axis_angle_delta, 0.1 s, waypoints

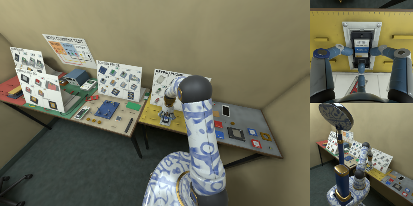R 475 201 22, 0 0 -100, 50 87 0, 44, tips 0 -30 132, 26 15 133, -25 15 132. Base. Camera 14 172 725, 62 17 -77, 27 -96 0

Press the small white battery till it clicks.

position: -0.4 0.0 0.0; rotation: 0.04 -0.94 0.33 0.4; gripper: 3.3; thumb: 0.0 0.9 0.0; index: -0.4 -0.3 0.0; middle: 0.4 -0.2 0.0
base: 0.0 0.0 0.0
